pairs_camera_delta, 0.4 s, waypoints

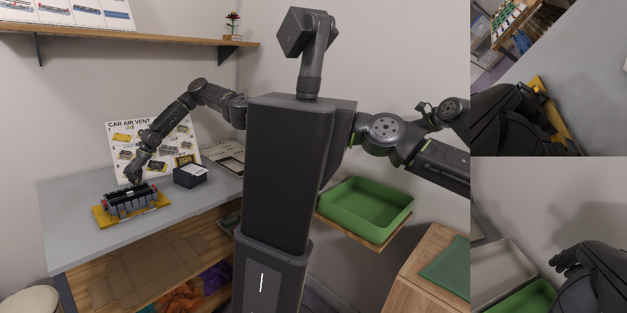R 567 -51 851, -53 70 48, 33 -35 88, 81, tips 13 -10 103, 18 89 104, 3 90 105, -11 90 102, -24 88 86. L -419 109 1006, 4 90 43, 76 -31 58, 2, tips 12 -28 104, 13 -48 106, 5 -37 55, -9 -35 49, -18 -34 44. Base. Camera 578, 4 -92 -40

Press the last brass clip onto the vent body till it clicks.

R: position x=+0 y=+0 z=+0 thumb thumb_x=+0 thumb_y=+0 thumb_z=+0 index index_x=+0 index_y=+0 index_z=+0 ring ring_x=+0 ring_y=+0 ring_z=+0 | L: position x=+2 y=+4 z=+4 rotation rx=-5.9 ry=-2.9 rz=+6.4 grip=-2 thumb thumb_x=+1 thumb_y=-8 thumb_z=-2 index index_x=+1 index_y=+8 index_z=-3 middle middle_x=+0 middle_y=+0 middle_z=+0 ring ring_x=+0 ring_y=+0 ring_z=+0 little little_x=+1 little_y=+0 little_z=+0 | base forward=+0 left=+0 turn_left=+0.0
